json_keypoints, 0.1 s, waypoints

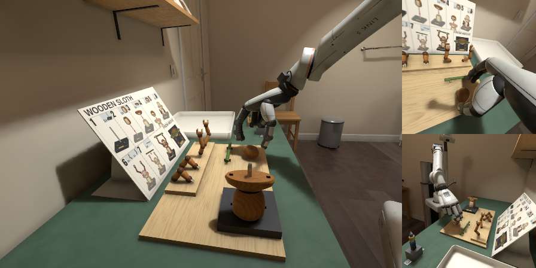R 546 -157 87, 7 25 -97, 96 -28 0, 80, tips 21 16 176, 33 117 178, 9 117 178, -14 57 94, -31 56 84. Camera 315 462 360, 55 -75 -35, -82 -57 -6
{"arm": {"points": [537.8, -186.6, 203.2, 497.7, -143.2, 87.4, 593.8, -170.8, 87.0], "thumb": [21.0, 15.9, 176.2], "index": [33.5, 117.0, 177.8], "middle": [9.4, 117.4, 177.9], "ring": [-13.7, 56.8, 93.9], "little": [-30.6, 55.6, 84.3]}}

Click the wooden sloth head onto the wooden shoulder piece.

{"arm": {"points": [538.5, -183.3, 167.1, 514.6, -144.6, 51.3, 578.0, -162.8, 50.9], "thumb": [21.1, 33.2, 176.3], "index": [33.5, 98.0, 177.9], "middle": [9.3, 98.4, 177.9], "ring": [-13.7, 56.8, 94.0], "little": [-30.1, 55.7, 83.1]}}
